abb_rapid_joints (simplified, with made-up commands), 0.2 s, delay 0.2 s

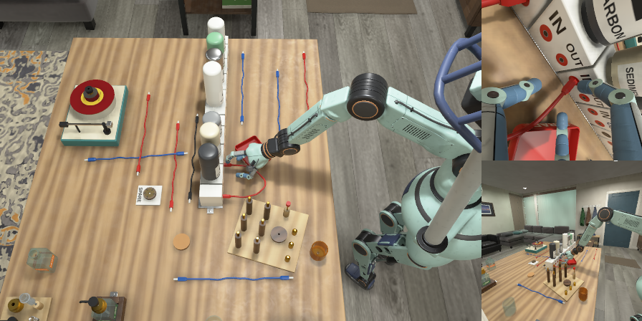R joints -31 56 90 -23 -20 69, 570 412 50, 52 51 -68, 85 -37 37, 59, tips 0 -40 146, 29 17 147, -34 20 147. Torso joints 285. Base. Camera -39 936 1469, 37 -34 -87, -68 -74 0
MoveAbsJ [-30.7,56.2,90.2,-22.9,-19.8,68.5], v10, fine, tool0;
g_MoveTo 58.5;
Set_thumb [0.0,-39.6,145.7];
Set_index [28.6,16.7,146.6];
Set_middle [-33.5,20.1,146.6];
Set_torso [285.1];
Set_base [0.0,0.0,0.0];

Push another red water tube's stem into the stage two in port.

MoveAbsJ [-31.2,50.0,95.6,-11.8,-18.1,61.7], v300, fine, tool0;
g_MoveTo 52.3;
Set_thumb [0.0,-33.6,146.7];
Set_index [29.1,17.3,146.3];
Set_middle [-29.8,16.9,147.2];
